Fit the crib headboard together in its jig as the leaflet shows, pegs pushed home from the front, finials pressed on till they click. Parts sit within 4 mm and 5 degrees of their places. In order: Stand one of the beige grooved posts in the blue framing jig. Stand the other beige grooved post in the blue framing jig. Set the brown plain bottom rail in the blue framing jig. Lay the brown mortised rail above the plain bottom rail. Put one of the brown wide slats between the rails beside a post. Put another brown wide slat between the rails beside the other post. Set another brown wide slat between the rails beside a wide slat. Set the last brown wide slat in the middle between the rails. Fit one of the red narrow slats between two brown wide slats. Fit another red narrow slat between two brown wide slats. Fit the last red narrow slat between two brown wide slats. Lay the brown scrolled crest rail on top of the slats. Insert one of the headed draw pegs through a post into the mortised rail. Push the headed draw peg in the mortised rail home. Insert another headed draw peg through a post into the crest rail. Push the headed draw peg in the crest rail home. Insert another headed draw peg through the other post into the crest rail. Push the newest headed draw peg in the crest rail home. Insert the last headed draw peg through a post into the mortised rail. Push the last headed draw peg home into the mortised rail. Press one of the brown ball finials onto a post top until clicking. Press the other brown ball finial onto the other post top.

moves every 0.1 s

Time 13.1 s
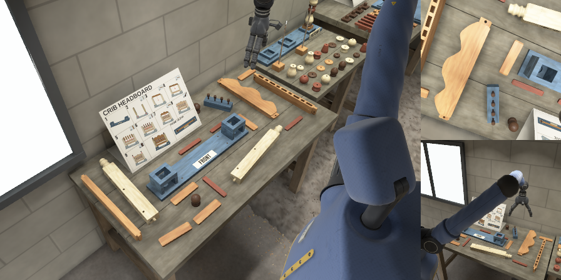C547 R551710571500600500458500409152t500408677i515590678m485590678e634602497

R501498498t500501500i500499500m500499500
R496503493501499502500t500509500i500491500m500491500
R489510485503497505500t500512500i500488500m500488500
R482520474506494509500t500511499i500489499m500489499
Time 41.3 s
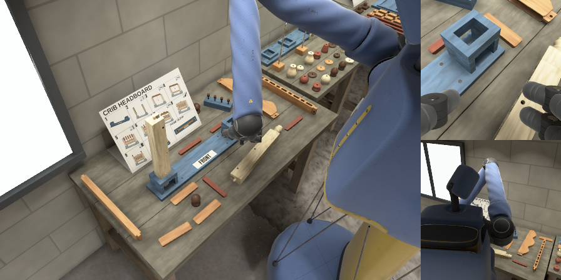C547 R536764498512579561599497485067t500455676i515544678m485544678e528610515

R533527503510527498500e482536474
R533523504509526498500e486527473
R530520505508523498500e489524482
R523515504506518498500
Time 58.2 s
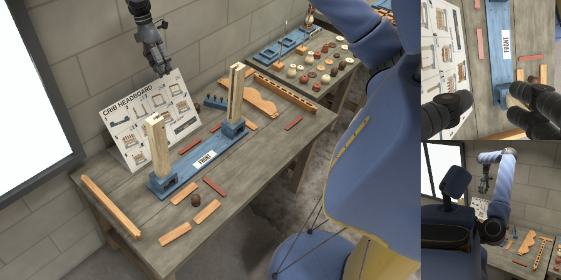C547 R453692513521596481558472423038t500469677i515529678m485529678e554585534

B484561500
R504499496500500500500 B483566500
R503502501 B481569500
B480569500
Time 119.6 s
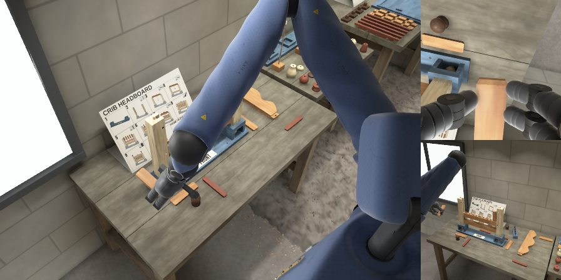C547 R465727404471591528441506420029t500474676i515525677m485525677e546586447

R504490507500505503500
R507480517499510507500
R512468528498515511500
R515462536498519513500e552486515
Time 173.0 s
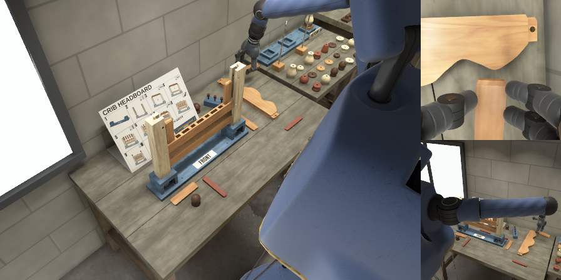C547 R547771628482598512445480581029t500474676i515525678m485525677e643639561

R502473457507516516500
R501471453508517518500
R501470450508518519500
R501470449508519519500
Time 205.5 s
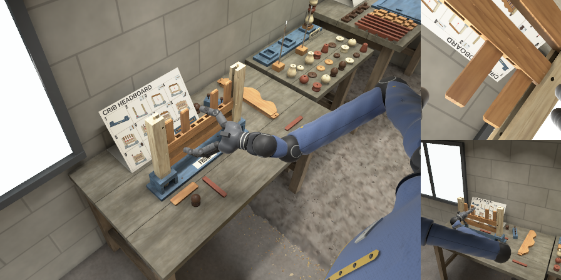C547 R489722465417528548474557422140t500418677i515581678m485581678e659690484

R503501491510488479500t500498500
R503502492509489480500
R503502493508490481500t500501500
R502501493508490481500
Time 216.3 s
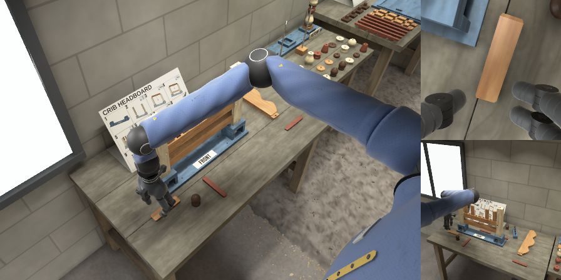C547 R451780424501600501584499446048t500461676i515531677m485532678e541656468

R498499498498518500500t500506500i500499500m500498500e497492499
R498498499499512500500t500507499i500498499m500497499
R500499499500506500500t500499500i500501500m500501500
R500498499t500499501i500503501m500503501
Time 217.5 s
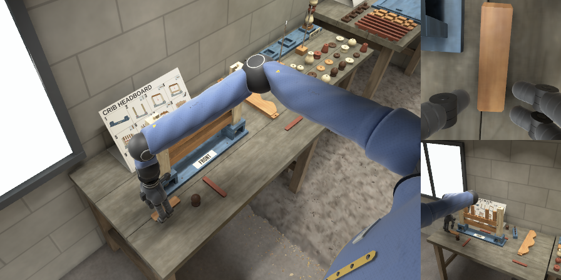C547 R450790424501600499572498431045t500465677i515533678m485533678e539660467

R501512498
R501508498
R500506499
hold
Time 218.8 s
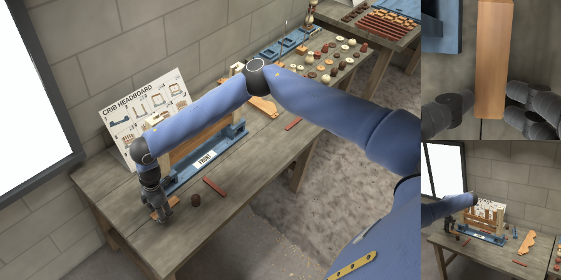C547 R450793424500600499572499430031t500472676i515525678m485525678e539662466

Rt500516495i500489497m500491497
R501494498t500514496
R501482498e498488501
R503469500500501501500
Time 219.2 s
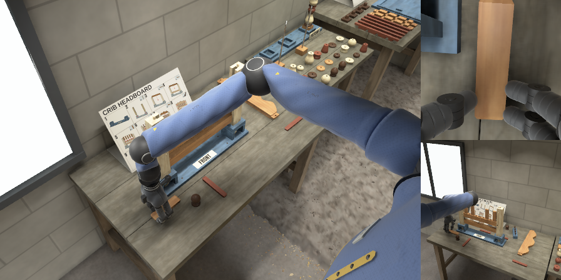C547 R451791423501600499572499431029t500474676i515525678m485525677e539660466

R508459502502504503500
R519457507504509507500
R530458512507514513500
R539461516509518517500
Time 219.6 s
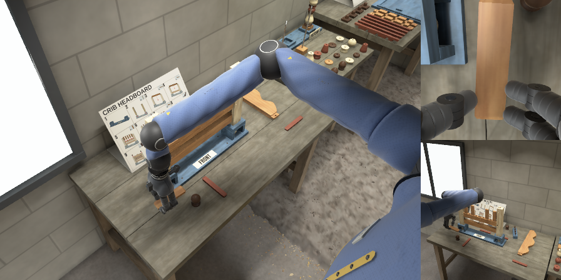C547 R457774427490599505563510423029t500474676i515525678m485525677e552651476

R542462517509520518500
R543463519509520518500e554485525
R543462521510520518500e549484522
R544462524510519517500e548484518
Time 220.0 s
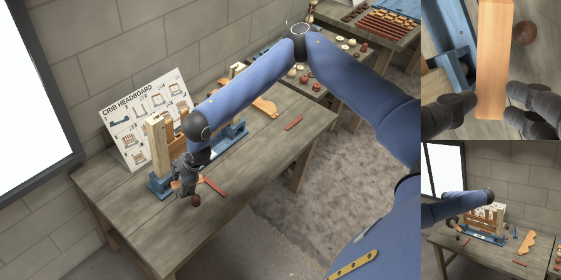C547 R474758436468592524532535412029t500474676i515525678m485525677e574644488

R545463529508516515500e549485516
R543463535506513512500e556485516
R541467540504509509500e567488515
R532465542503507509500e573484512
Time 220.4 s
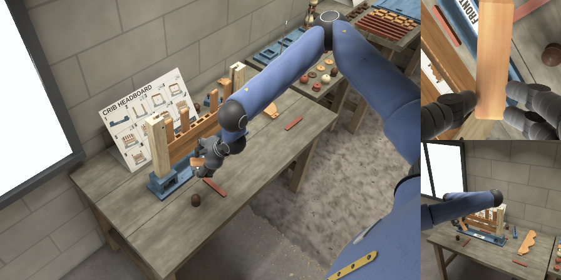C547 R492743451457582538507546411029t500474676i515525678m485525677e598638495

R523470539501506512500e578492508
R516472535501506516500e582503505
R510475531501507519500
R504472528501507522500
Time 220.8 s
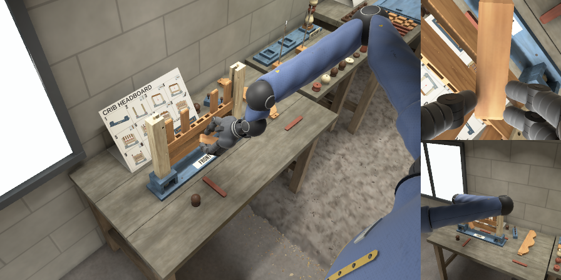C547 R498731467444571544489546412029t500474676i515525678m485525677e628637498

R502478522500507522500
R500480518500506520500
R498482514501506518500
R497484512501505517500
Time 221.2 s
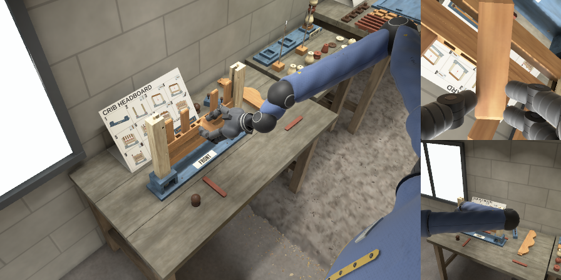C547 R498723476432554550468539414029t500474676i515525678m485525677e650645495

R497485511501505517500
R497485511501504516500
R497486510501504516500
R496487510501504516500
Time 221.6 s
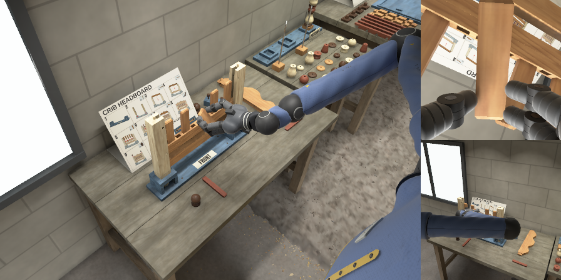C547 R497717481426539555454531417029t500474676i515525678m485525677e659653493

R496487511501505517500
R495486512501505517500e488522501
R495485512502506518500
R494483514502507520500i500488496
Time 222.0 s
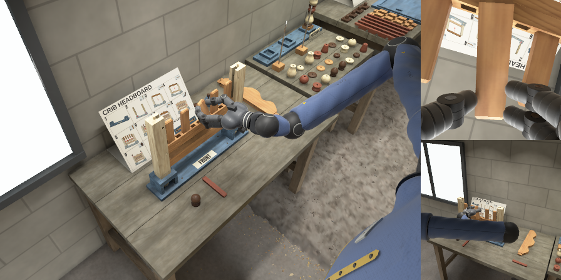C547 R496712487424522561442518420029t500474676i515525678m485525677e656661493

R494483515502508522500
R495488513502507520500
R497496509501506515500
R498505504501504509500
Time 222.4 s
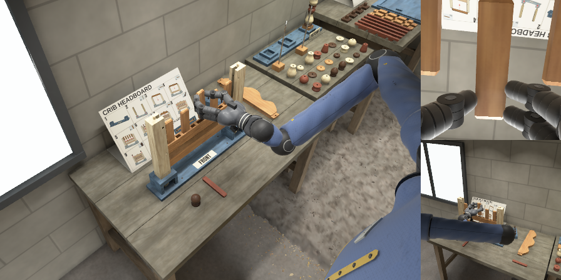C547 R494707493426504567433502426029t500474676i515524678m485525677e646672492

R498512500
R499510498
R499504498501501501500
hold
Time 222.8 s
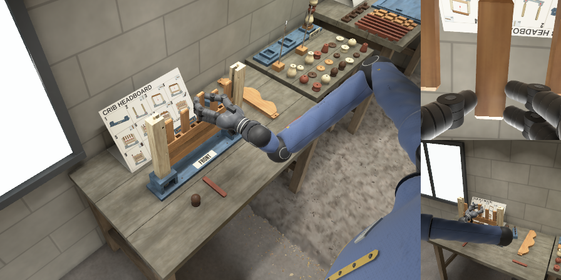C547 R494711493427500569431500427029t500474676i515524678m485525677e643677491

hold
hold
hold
R500497498
R500497497
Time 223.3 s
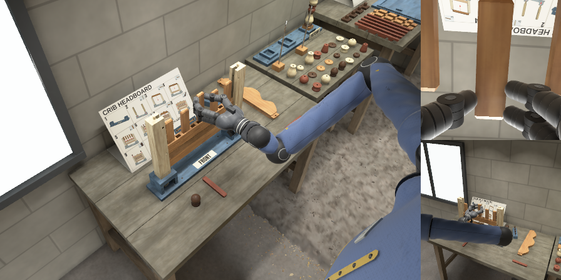C547 R494711493428500569431500428029t500474676i515524678m485525677e642678491

hold
hold
hold
R500503498
R500509498499500500500
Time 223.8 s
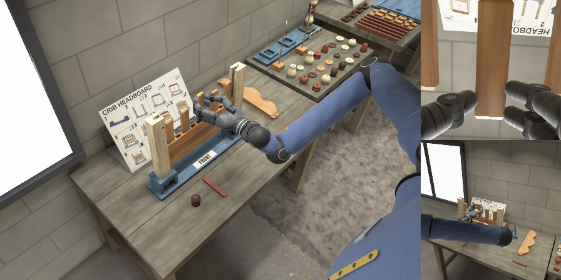C547 R493711493428500569431500428029t500474676i515524678m485525677e642678491

R500512498e504508497
R500512498e505512495
R500511498e505513495
R500510498e505511496
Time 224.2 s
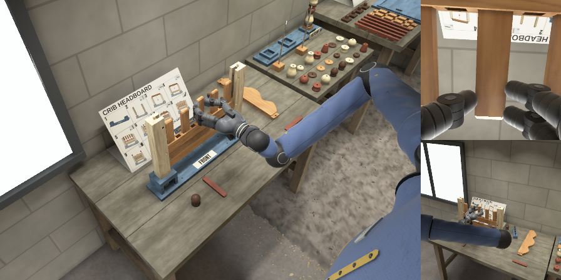C547 R493716493428501569431499428029t500474676i515524678m485525677e643683490

R500506498e504507497
hold
hold
hold
Rt500510497i500491497m500494499
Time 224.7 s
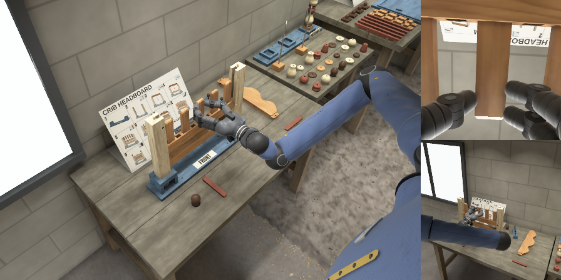C547 R493718493428501569431499428029t500473676i515524678m485525677e644685489

R501498498t500503499i500497499m500498499
Rt500499500i500501500m500501500
R502499496t500498500i500502500m500502500
R509499489t500497500i500503500m500503500e509507496
R517499483499500500500t500496500i500504500m500504500e519515491
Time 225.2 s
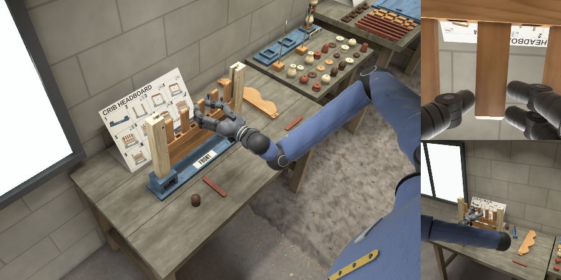C547 R495718491428501569431499428034t500471676i515527678m485527678e645686488

R526503486497501500500t500496500i500505500m500504500e531516488
R533508494494501500500t500497500i500504500m500504500e539504489
R540516508490501500500e548483493
R545522520486502500500e554463497
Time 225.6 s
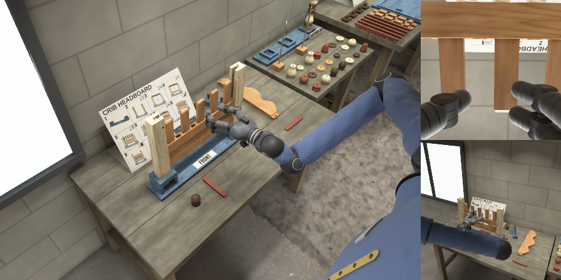C547 R508722490429507570430493429042t500467676i515532678m485532678e660688485

R549527526482502500500i500501500
R552527527481502501500
R555527526480502500500
R556526524480503500500
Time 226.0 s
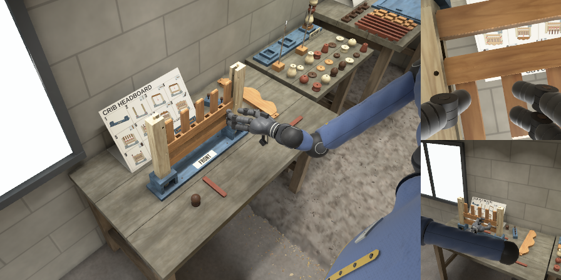C547 R529735502431525568428475436043t500466676i515532678m485532678e684669481

R557525522479504499500
R558525521478505499500
R555523521476507499500
R552522521474508498500
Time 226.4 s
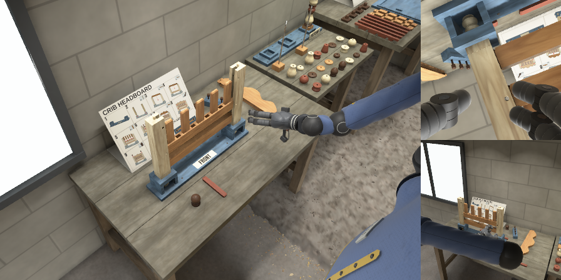C547 R552746511436545563423458452043t500466676i515533678m485532678e704650473

R546521520474512496500
R540521521476517495500
R533521521477520494500
R529520522477520493500
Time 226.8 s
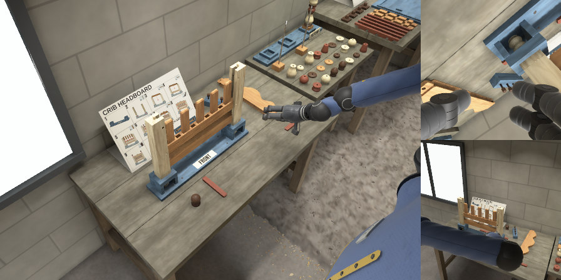C547 R570757521453568556414451486043t500466676i515533678m485532678e710643469

R526519523477520492500
R524519523477521492500
R523518522477521493500
R521519522478520493500
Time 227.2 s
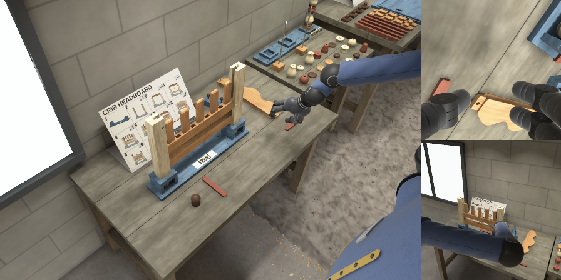C547 R582766530474587541411462526044t500466676i515533678m485532678e704646474

R520519523478520493500e467514521
R520520523478520493500e462514522
R519518522479519493500
R517517519481518494500
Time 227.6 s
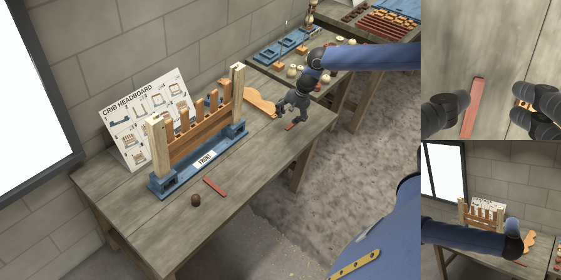C547 R592775540492598517421483559044t500466676i515533678m485532678e691651481

R513513515485514495500
R508508510490510497500e474509512
R503504505494505498500e482503508
Re489501505
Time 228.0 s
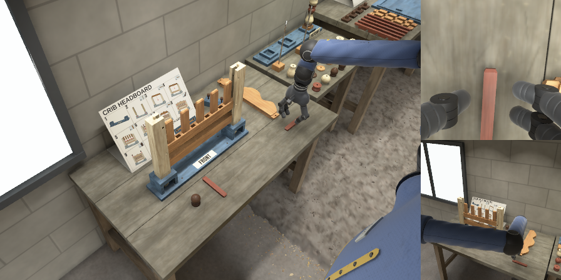C547 R597780545498600501431498572044t500466676i515533678m485532678e682654485

hold
hold
hold
hold
hold
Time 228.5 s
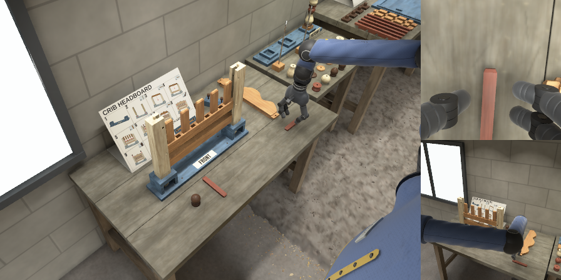C547 R597780545499600501430498572044t500466676i515533678m485532678e681654485

R500499500
hold
hold
hold
R500507498t500505500i500495500m500496500
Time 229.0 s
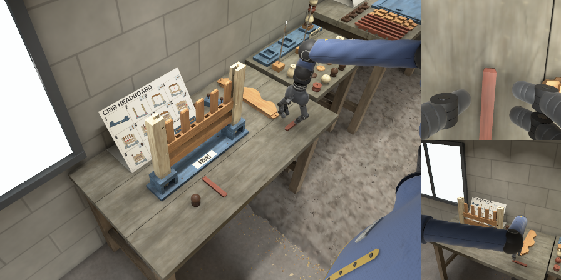C547 R597780545499600501430498572044t500466676i515533678m485532678e681654485

R500517498
R500524498i500495500m500496500
R501524498t500499500i500500501m500500501
R501519498t500504499i500497499m500498500
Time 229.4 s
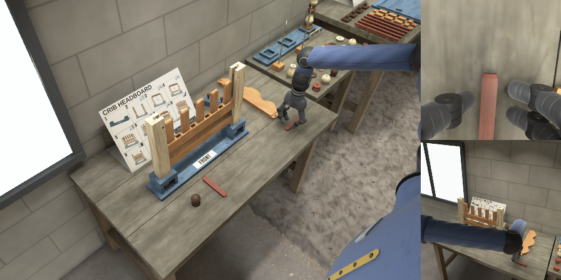C547 R597789545499600501430499572035t500471676i515528678m485529678e678657486

R501512497t500502500i500498500m500497500
R499507498t500504499i500496499m500497499
R500505498t500500501i500499500m500498500
hold
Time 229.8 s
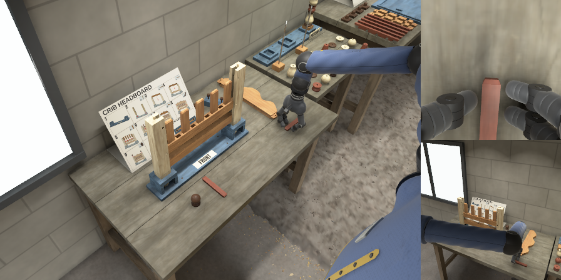C547 R597793545499600501430499572029t500474676i515525678m485526678e677659486

Rt500498501
R500502499
hold
Rt500502501i500497500m500496500
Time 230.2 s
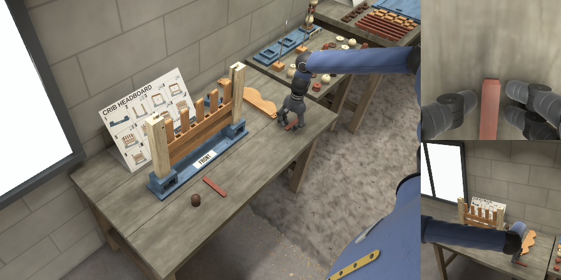C547 R597793545499600500430499572029t500474676i515525678m485526678e677659486

Rt500506501i500494500m500493500
Rt500504499i500497499m500497499
Rt500511497i500492498m500493498
Rt500515495i500490497m500490497
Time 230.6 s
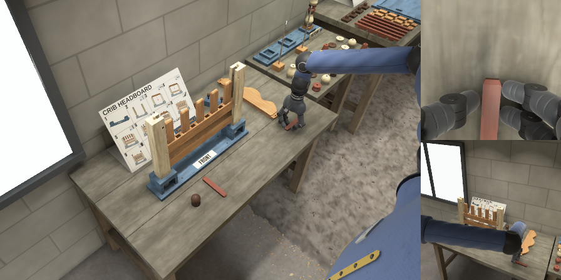C547 R597794544499600500430499572019t500478675i515520677m485520677e676659486

hold
R500499499i500492498
R500489499t500511497m500492498
R500477499501501501500t500511496m500492497
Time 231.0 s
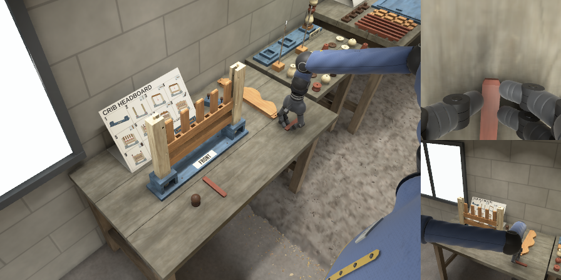C547 R597793545499600501430499572015t500481675i515518677m485518677e677659486

R497464497502502502500t500511496i500491497m500491497
R490458493503504504500t500512496i500490497m500490497
R477457487506509508500
R465458481509514512500
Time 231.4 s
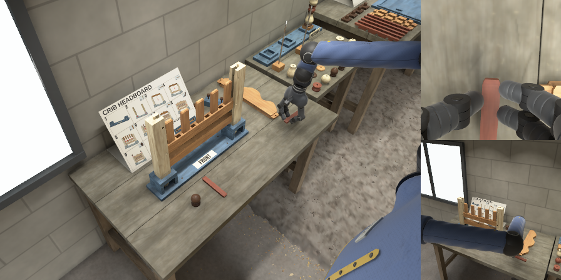C547 R592777542493600506436491576015t500481676i515518677m485518677e685653484

R460460477511517515500
R459462477511518518500
R463466479510518520500
R467469482508517522500
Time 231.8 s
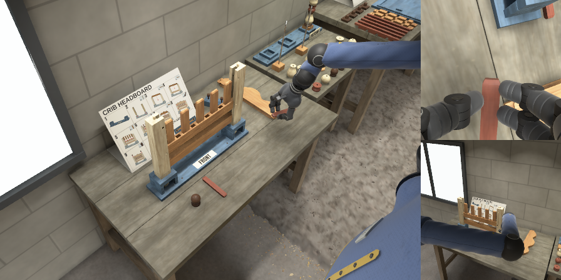C547 R575762534474593525462466586015t500481676i515518677m485518677e696649478

R472473484506515524500
R474475485505513526500
R477476486505513526500
R478477487505513527500
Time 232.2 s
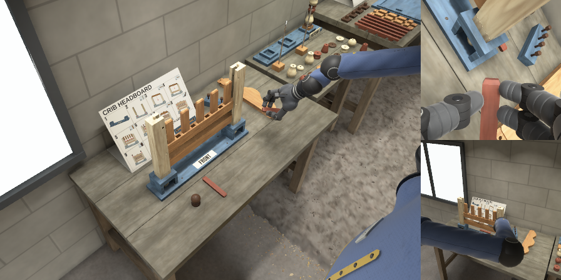C547 R564751528451578539494453588015t500481676i515518677m485518677e706644472

R479478488505513527500
R479478488505513527500
R479478487505513526500
R477477487505513526500
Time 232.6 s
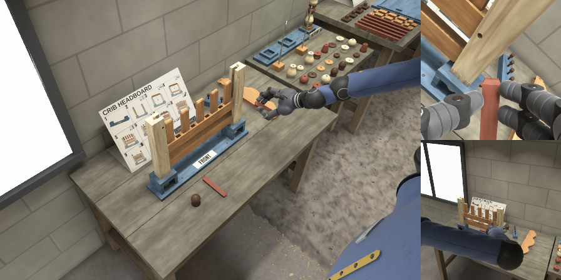C547 R554742523436555554529452583015t500481676i515518677m485518677e709643470

R476476487505513526500
R476476487505512525500
R473473485505510526500e470531518
R469469484504507528500
